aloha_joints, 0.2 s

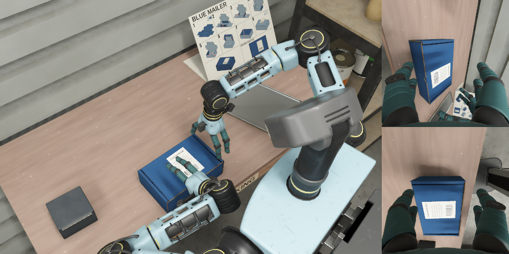R joints 109 47 -120 115 93 -69 -107, 428 -172 161, 3 0 -100, -99 15 -3, 112, tips 19 -66 131, 19 65 131, -19 66 131, -19 -65 131. L joints 57 26 -95 137 5 -103 -89, 379 11 178, 76 -12 -64, 63 -9 77, 112, tips 19 66 131, 19 -66 131, -19 -66 131, -19 66 131. Torso joints 745. Base. Camera -43 454 1193, 42 -47 -78, -75 -67 0
[1.003, 0.455, -1.653, 2.385, 0.085, -1.805, -1.559, 1.00, 0.019, 0.066, 0.131, 0.019, -0.066, 0.131, -0.019, -0.066, 0.131, -0.019, 0.066, 0.131, 1.896, 0.813, -2.101, 2.014, 1.626, -1.202, -1.859, 1.00, 0.019, -0.066, 0.131, 0.019, 0.065, 0.131, -0.019, 0.066, 0.131, -0.019, -0.065, 0.131, 0.745, 0.000, 0.000, 0.000]

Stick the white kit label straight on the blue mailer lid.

[1.004, 0.455, -1.652, 2.386, 0.087, -1.807, -1.560, 1.00, 0.019, 0.065, 0.131, 0.019, -0.065, 0.131, -0.019, -0.066, 0.131, -0.019, 0.066, 0.131, 1.965, 0.947, -2.143, 2.043, 1.642, -1.241, -1.974, 1.00, 0.019, -0.066, 0.131, 0.019, 0.065, 0.131, -0.019, 0.065, 0.131, -0.019, -0.066, 0.131, 0.744, 0.000, 0.000, 0.000]
